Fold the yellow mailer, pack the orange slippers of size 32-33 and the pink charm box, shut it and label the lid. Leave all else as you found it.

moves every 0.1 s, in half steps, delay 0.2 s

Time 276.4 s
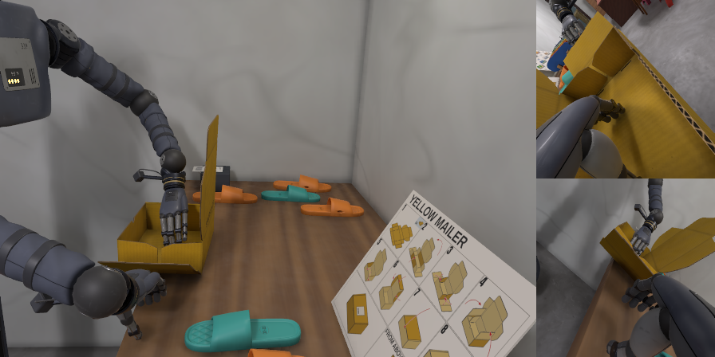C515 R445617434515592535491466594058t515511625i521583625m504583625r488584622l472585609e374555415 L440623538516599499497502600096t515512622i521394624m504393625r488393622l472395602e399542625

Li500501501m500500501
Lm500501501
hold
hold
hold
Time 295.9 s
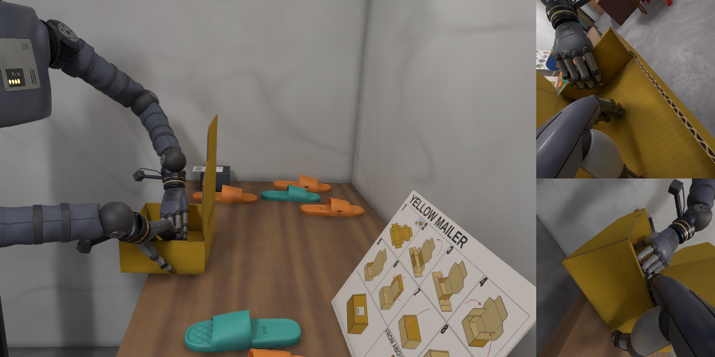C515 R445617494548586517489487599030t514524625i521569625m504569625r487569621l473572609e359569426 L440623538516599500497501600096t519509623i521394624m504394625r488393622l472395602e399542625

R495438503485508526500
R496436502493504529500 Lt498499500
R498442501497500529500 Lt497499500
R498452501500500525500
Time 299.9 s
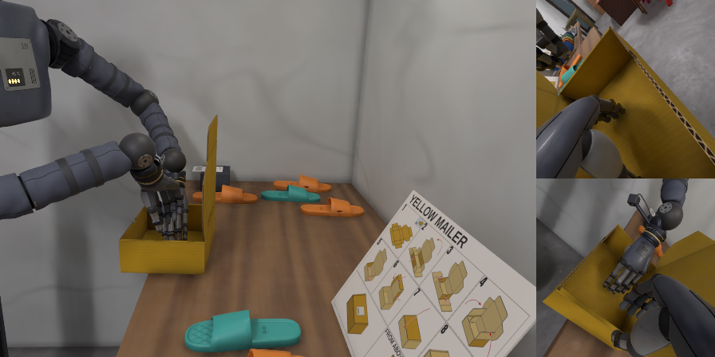C515 R442594494517598501498500600030t514525625i521570625m504569625r487569621l473572609e374562426 L440623538516599499497501600096t515508623i521394624m504394625r488393622l472395602e399542625

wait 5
Lt501499500
hold
hold
hold
Lt501500500
hold
hold
hold
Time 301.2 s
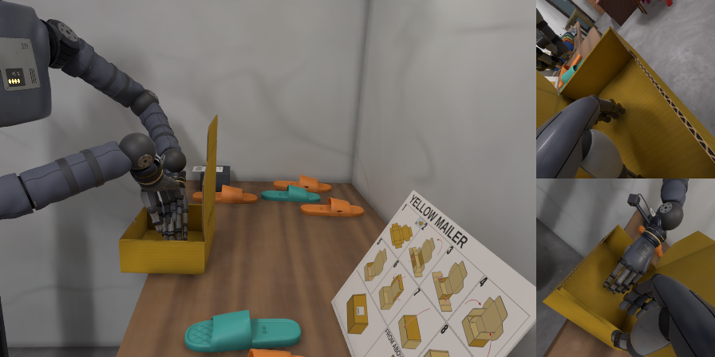C515 R442594494517598501498500600030t514525625i521570625m504569625r487569621l473572609e374562426 L440623538516599499497501600096t516509623i521394624m504394625r488393622l472395602e399542625

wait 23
Lt502500500
hold
hold
hold
hold
hold
hold
hold
hold
hold
hold
hold
hold
hold
hold
hold
hold
hold
Lt502500500
hold
hold
L513492502501500502500
L527484504
L539484501t499502501
L543492500t498503500
L543498500
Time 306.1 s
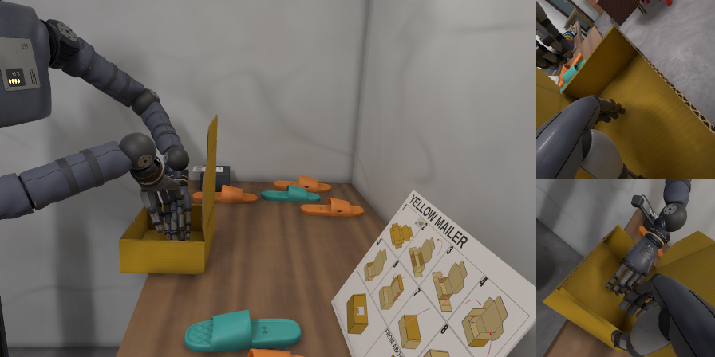C515 R442594495517598501498500600030t514525625i521570625m504569625r487569621l473572609e374562426 L443622538516599500497500600096t518509623i521394624m504394625r488393622l472395602e401541624

L544500501
L549500503
L554498503
L558498503502500499500l500502501
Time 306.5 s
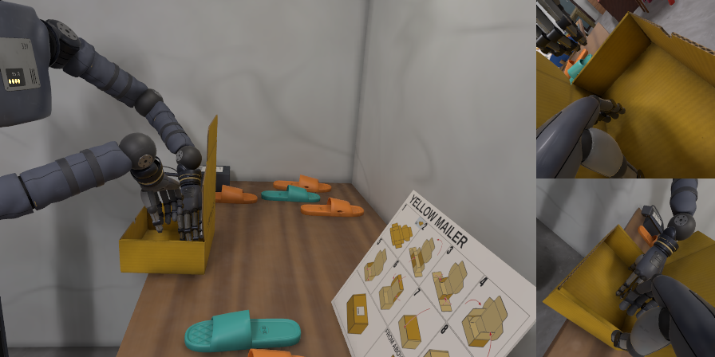C515 R442594494517598501498500600030t514525625i521570625m504569625r487569621l473572609e374562426 L452621538516599500497501600096t516512623i521394624m504394625r488393622l472395602e404541621

L557500501l499500500
L553500501
L544500501500500500500
L526500502
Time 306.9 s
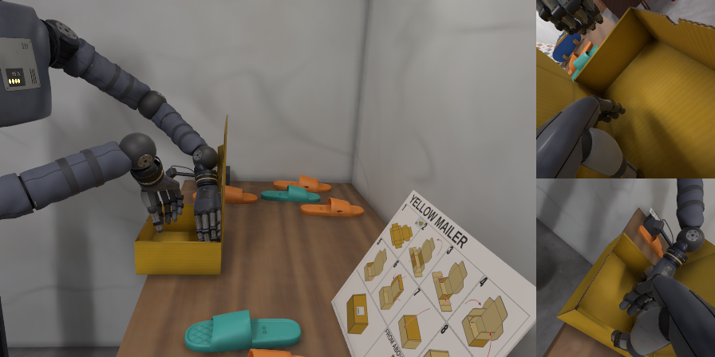C515 R442594494517598501498500600030t514525625i521570625m504569625r487569621l473572609e374562426 L464621539516599500497500600096t516512623i521394624m504394625r488393622l473397602e409542615

hold
Ll500502501
hold
Ll500500501
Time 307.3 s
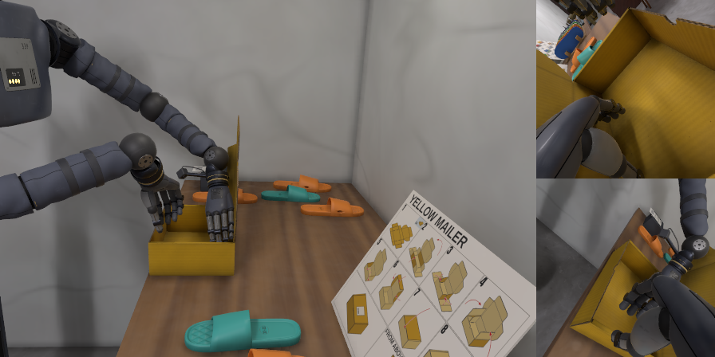C515 R442594494517598501498500600030t514525625i521570625m504569625r487569621l473572609e374562426 L471621539515599500498500600096t516512623i521394624m504394625r488393622l472396602e411543611

Ll500498499
L498500501
L496498502
hold
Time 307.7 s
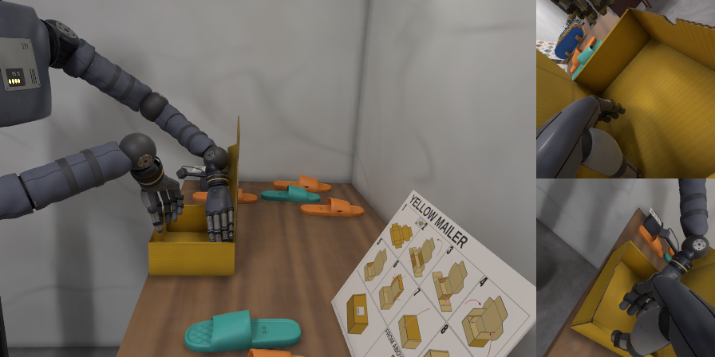C515 R442594494517598501498500600030t514525625i521570625m504569625r487569621l473572609e374562426 L470621539516599500497500600096t516512623i521394624m504394625r488393622l472396603e411543611

hold
hold
hold
hold
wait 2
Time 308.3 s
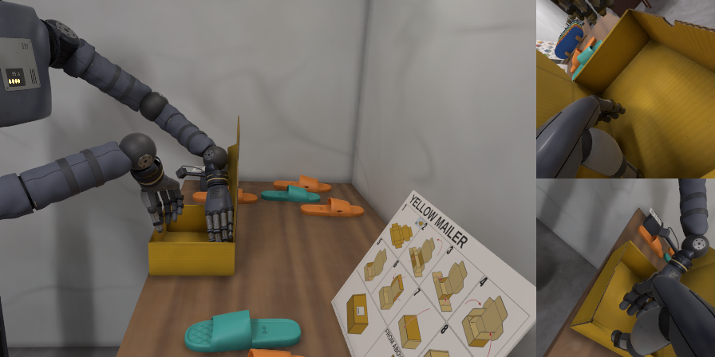C515 R442594494517598501498500600030t514525625i521570625m504569625r487569621l473572609e374562426 L470620539516599500497500600096t516512623i521394624m504394625r488393622l472397603e411542612

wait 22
R502500499r501501501 L497496499
R506500490500506500500t501491499i500508500m500509500r501509501l500508500 L485476497
R512498480500514500500t501483499i500517500m500517500r501514501l500517500 L473452496e497470533
R514498472500520500500t500476500i500523500m500522500r500521500l500521498 L467424497
R515498469500522500500t500477501i500525500m500525500r500522501l500520495 L463406499t499497501i500502501m500503500r500503500l500501501
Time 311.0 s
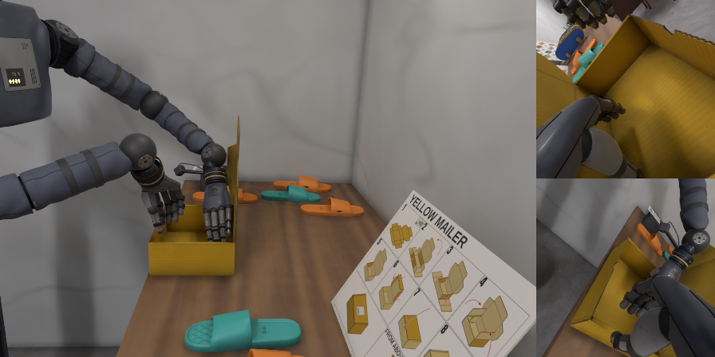C515 R443594492517599500503500600047t515516624i521578625m504578625r488578622l472581609e374562425 L467615539516599500497500600096t516512623i521394624m504394625r488393622l472396603e410539615

R516498466498522501500t500483500r500519499l500512495 L465406507500498500500
R518498465498520501500t500491499r500511499l500507497 L468418522500494500500t500498501i500502501
R521496464500522500500t500496499 L471446547499482503500r500501500
R521498464500522500500 L470474571499470503500
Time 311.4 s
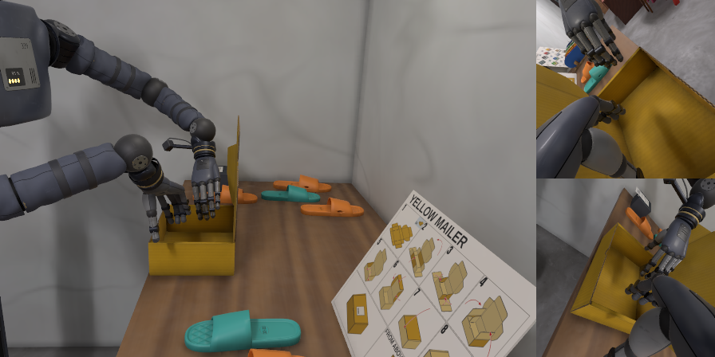C515 R446594486517599497517500599095t515493624i521603625m504602625r488601622l473599605e372562423 L461598540516599501496500600096t515510623i521396625m504396625r488396622l472397603e409532623

R519498467500520500500e491504496 L470492587500464500500
R516496471500520500500 L471500593500464500500
R514498472500520500500 L474502596499464503500
R514498472500522500500 L478502594499464503500
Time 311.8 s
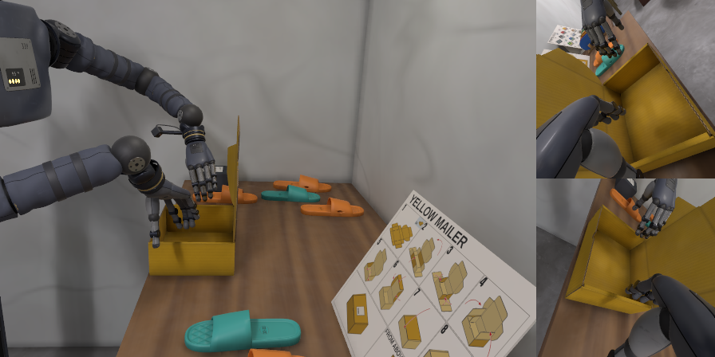C515 R451593478515599495534500594096t515490624i521603625m504603625r488604622l472602603e370562421 L454593558515599504471500596096t515509624i521397625m504396625r488396622l472398603e395523640

R516498471501522502500 L480502588500464500500
R516498471500522500500 L482502585500464500500
R516498471500522500500 L484502588500464500500
R517498468500522500500 L484502593501462502500
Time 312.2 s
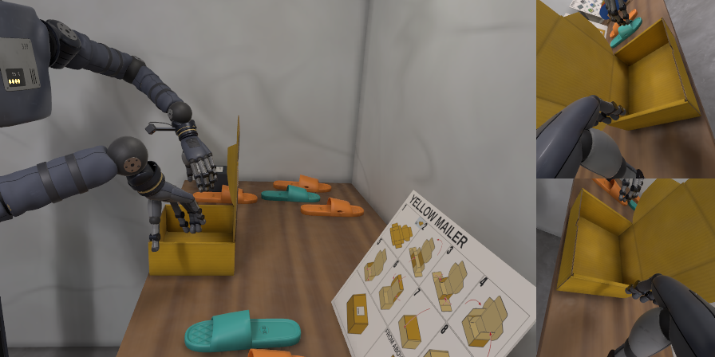C515 R454593472514599493547500588096t515490624i521603625m504603625r488604622l472602603e369562421 L450593576513599507449501586096t515509624i521397625m504396625r488396622l472398603e384516647

R517498468500520500500 L489500593501462502500
R518500470500520500500 L495500591500462500500
R518498470500522500500 L506500587500462500500
R516498471500522500500 L516502584500462500500
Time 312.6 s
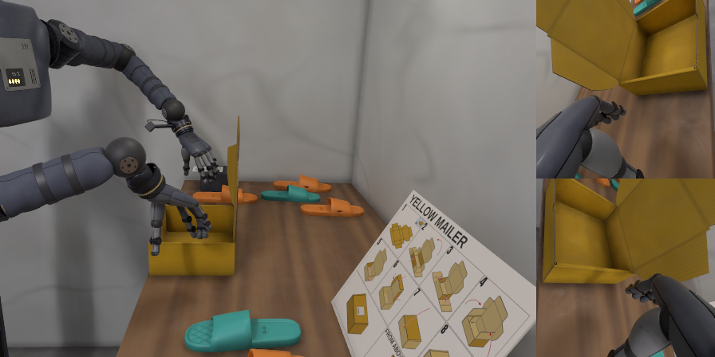C515 R458593465512599491562499579096t515490624i521603625m504603625r488604622l472602603e368562420 L447593598510599511425500566096t515509624i521397625m504396625r488396622l472398603e372504653

R516500471500522500500 L528502578500462500500
R516500471501522502500 L540502574500462500500
R516498471501520502500 L552500567501462502500
R518496470498520501500 L564500563501464502500
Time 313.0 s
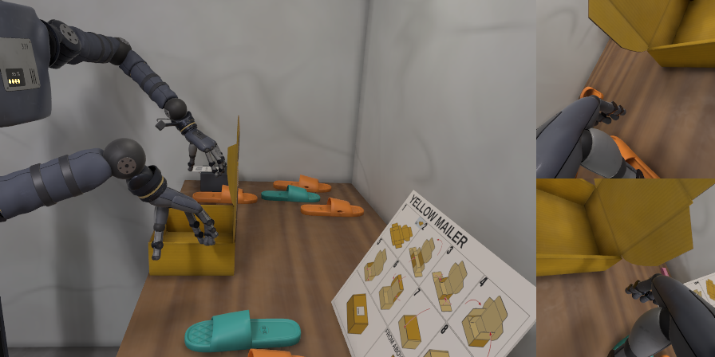C515 R461592459511599489573499569096t515490624i521603625m504603625r488604622l472602603e367562419 L452594613507599512411500545096t515509624i521397625m504396625r488396622l472398603e370501653

R519498467500520500500 L573500559500464500500
R521498464500522500500 L580500555502462499500e540536485
R519498464500522500500 L583500553502462499500e550538480
R520498466500522500500 L584500555502462499500
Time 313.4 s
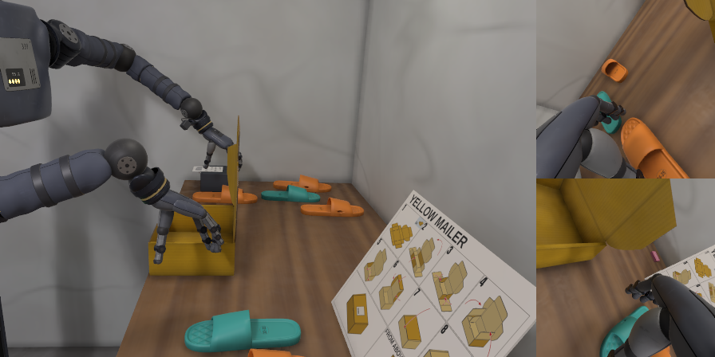C515 R464592452508599489582500557096t515490624i521603625m504603625r488604622l472602603e368562420 L466594627502599513402500519096t515509624i521397625m504396625r488396622l472398603e374507652

R519498467500522500500 L582500556500462500500
R517496468500520500500 L581500554500464500500
R514498472500518500500 L569500544502470499500
R513498477500514500500 L552500533502476499500
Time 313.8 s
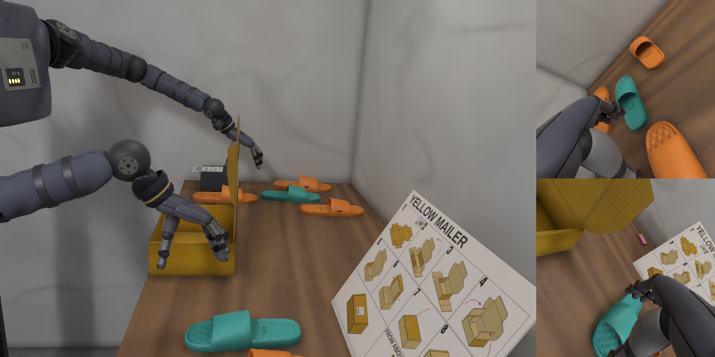C515 R468591444506599487591500542096t515490624i521603625m504603625r488604622l472602603e369561420 L484594639498599513400499490096t515509624i521397625m504396625r488396622l472398603e386515647

R505500488500508500500 L528498519502486499500
hold
R498500501 L500498500
hold
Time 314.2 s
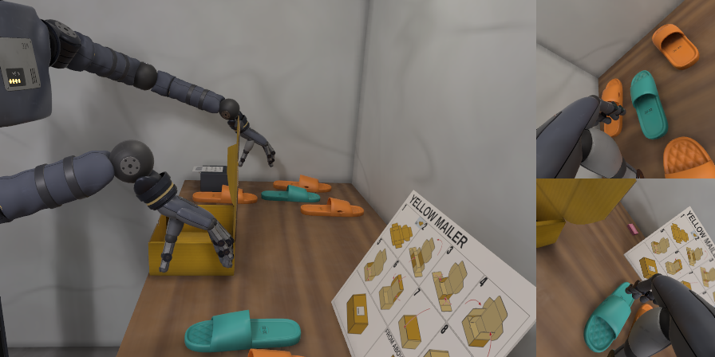C515 R470591440504599487594500534096t515490624i521603625m504603625r488604622l472602603e370561420 L493594644496599513403499476096t515509624i521397625m504396625r488396622l472398603e395521640

B501500500
B508500496
B520500489
B534499481
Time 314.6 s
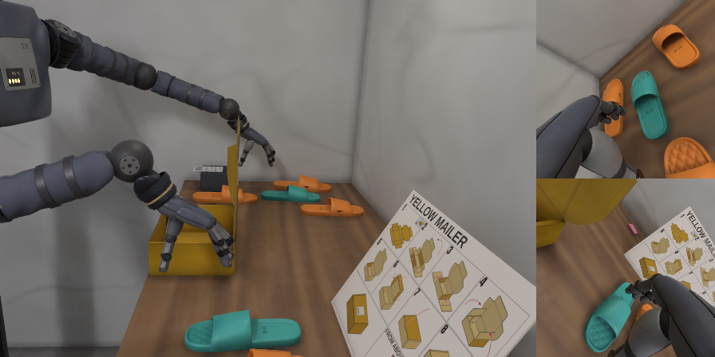C515 R470591440505599487594500534096t515490624i521603625m504603625r488604622l472602603e371561420 L493594644496599513403500476096t515509624i521397625m504396625r488396622l472398603e395521640

B546499475
R509508495 L512506493 B555499471
R504504495 B560498469
B561498467
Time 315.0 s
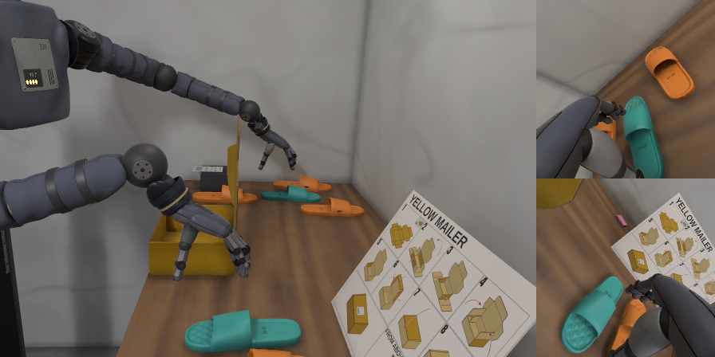C515 R481591430504599487596500529096t515490624i521603625m504603625r488604622l472602603e378561416 L516594632497599513402500482096t515509624i521397625m504396625r488396622l472398603e414521634

B558498470
B550499475
B540499480
B527500486
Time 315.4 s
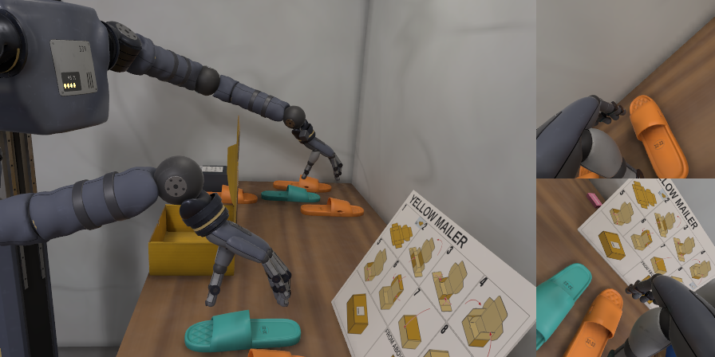C515 R499592408502599487598500518096t515490624i521603625m504603625r488604622l472602603e397561405 L555594605498599514400499492096t515509624i521397625m504396625r488396622l472398603e457521617

R494494506 L491496505 B513500493
hold
L491494505
hold
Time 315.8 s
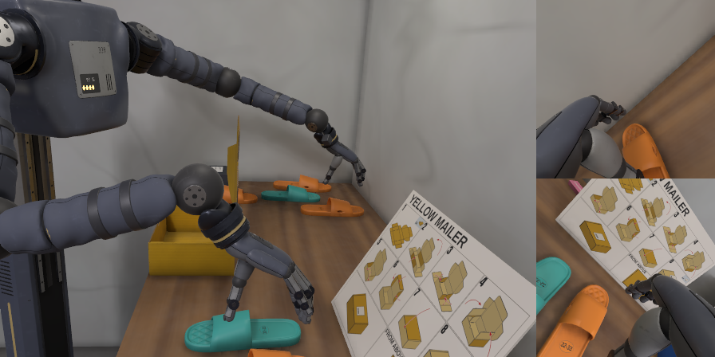C515 R504592403502599487599501516096t515490624i521603625m504603625r488604622l472602603e401561402 L565594598498599514400499495096t515509624i521397625m504396625r488396622l472398603e467521613

hold
hold
hold
hold
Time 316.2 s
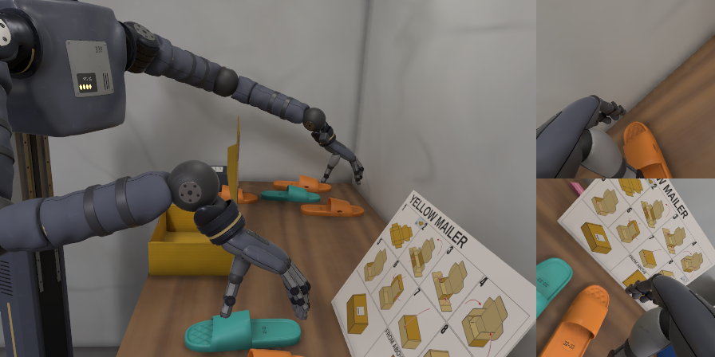C515 R503591403502599486599500516096t515490624i521603625m504603625r488604622l472602603e401561402 L564594599499599514400500495096t515509624i521397625m504396625r488396622l472398603e466521613

hold
hold
L507504526
L513510550
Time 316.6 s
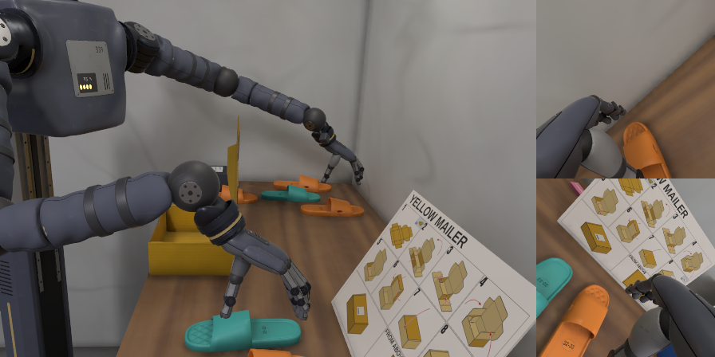C515 R502591403502599486599500516096t515490624i521603625m504603625r488604622l472602603e401561402 L563594599499599514400500495096t515509624i521397625m504396625r488396622l472398603e467521613

L512530552
L508550541
L503558523
L500552509
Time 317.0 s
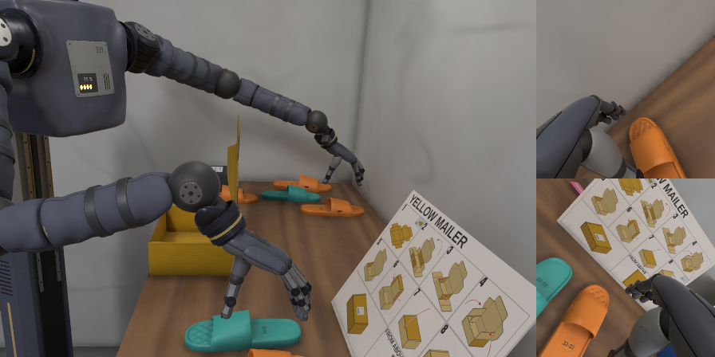C515 R503591403502599486599500516096t515490624i521603625m504603625r488604622l472602603e401561402 L566598608499599514400499495096t515509624i521397625m504396625r488396622l472398603e467522612

L500530500
L499510498
hold
hold
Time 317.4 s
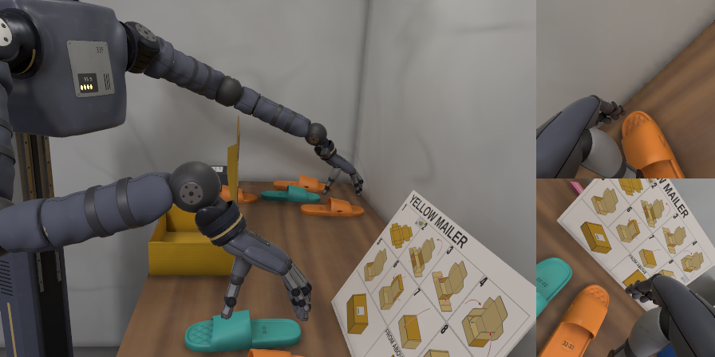C515 R503591403502599486599500516096t515490624i521603625m504603625r488604622l472602603e401561402 L566607610499599514400500495096t515509624i521397625m504396625r488396622l472398603e469527607

hold
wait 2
L502498499
hold
L500498500
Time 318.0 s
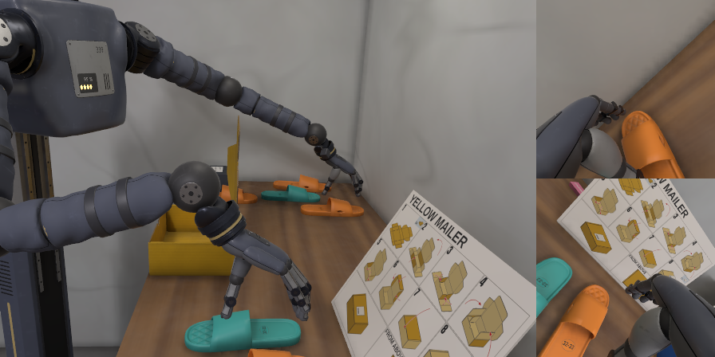C515 R503591403502599486599500516096t515490624i521603625m504603625r488604622l472602603e401561402 L566607610499599514400500495096t515509624i521397625m504396625r488396622l472398603e469527607

hold
hold
L502514504
L506530506500498500500
L504540503
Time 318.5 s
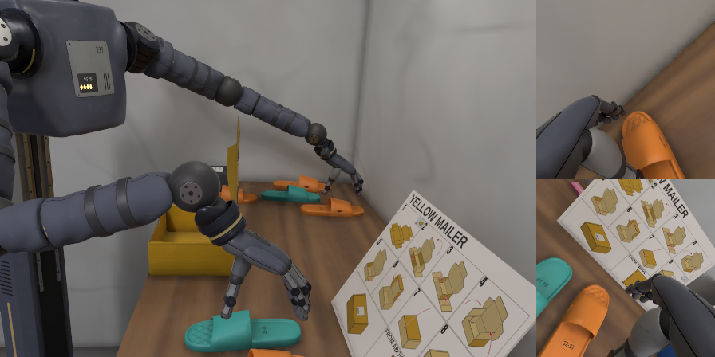C515 R503591403502599486599500516096t515490624i521603625m504603625r488604622l472602603e401561402 L566607610499599514400500495096t515509624i521397625m504396625r488396622l472398603e469527607

L503540501
L500536500
L500530500
L500518500
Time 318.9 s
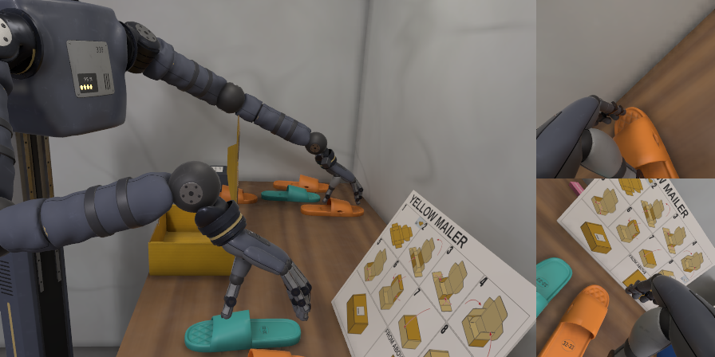C515 R503591403502599486599500516096t515490624i521603625m504603625r488604622l472602603e401561402 L567615610499599514400499494096t515509624i521397625m504396625r488396622l472398603e472532602

hold
hold
Lt500495500i500503500m500504500r500504500l500501501
Lt500487500i500511500m500512500r500511500l500507504
Li500512500m500512500r500511500l500508504
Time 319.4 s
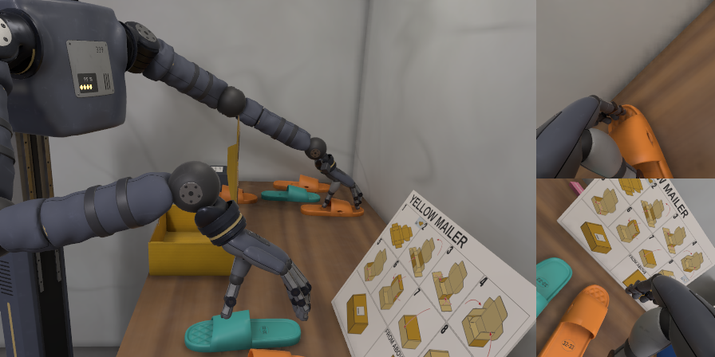C515 R503591403502599486599500516096t515490624i521603625m504603625r488604622l472602603e401561402 L567619610499599514400500494096t515509624i521397625m504396625r488396622l472398603e473534598

L500500500t500503501i500511500m500512500r500511500l500510504
Lt500508500i500499500m500512500r500511500l500509503
Li500498500m500512500r500498500l500510502
Lm500511500l500513501
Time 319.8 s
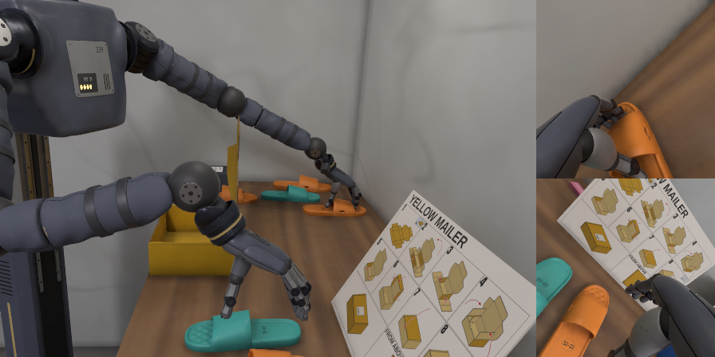C515 R503591403502599486599500516096t515490624i521603625m504603625r488604622l472602603e401561402 L567619611499599514400500494077t515501624i521409625m504409625r488408622l472406608e473534598

Lt500496501i500506500m500499500r500500499l500503500
Lt500488502i500510500m500498499r500500499l500500499
Lt500484502i500511500m500499499r500502500
Li500507500r500502500
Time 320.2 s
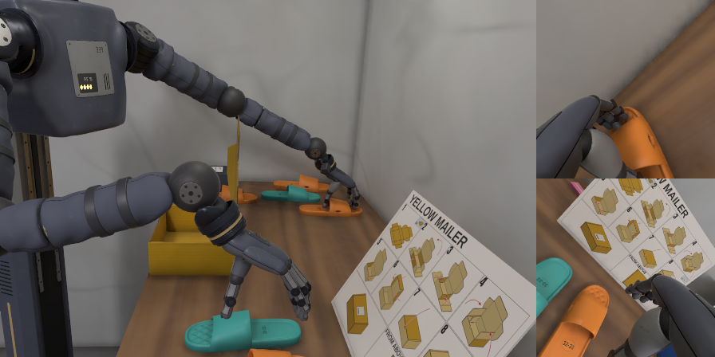C515 R503591403502599486599500516096t515490624i521603625m504603625r488604622l472602603e401561402 L567619610499599514400500494075t515505625i521411625m504420626r488410621l473418610e473534598

Li500505500m500505499l500502500
L500496500i500506500m500507499
L500474500t500495500r500502500l500502500
L498450501t500494500l500502500
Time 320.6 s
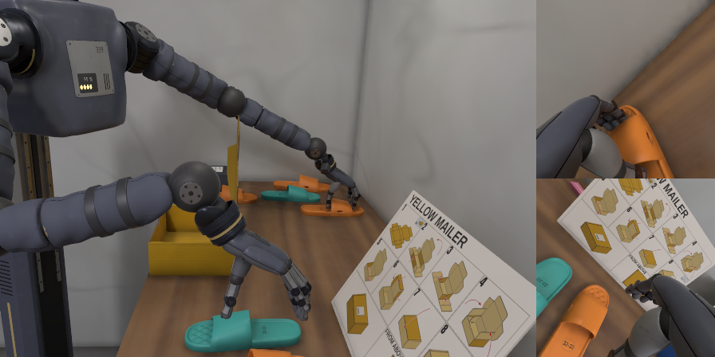C515 R503591403502599486599500516096t515490624i521603625m504603625r488604622l472602603e401561402 L567619610499599514400500494063t515495626i521417625m504418625r488412621l473418609e473535598

L496430497t500493500r500502500
L493418495t499492500i500505500m500506500r500502500l500502500e480450552
L492416493e480448547
L489428492t499493500i500507499m500507499r500502500l500502500
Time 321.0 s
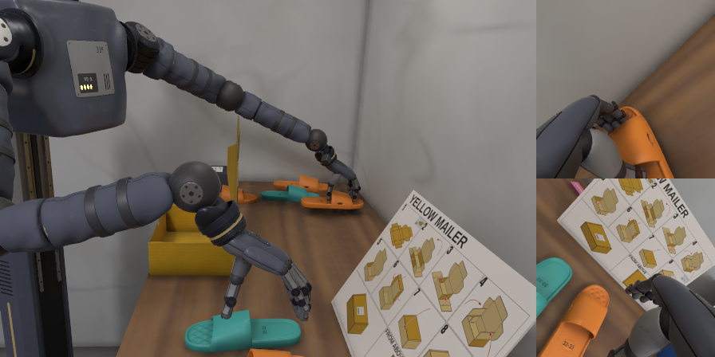C515 R503591403502599486599500516096t515490624i521603625m504603625r488604622l472602603e401561402 L567607610499599514400500494060t516494625i521419626m504421625r488414621l473421609e469526608

L492458493t500492499m500508498l500502500
Li500507499r500502500l500503500
hold
hold
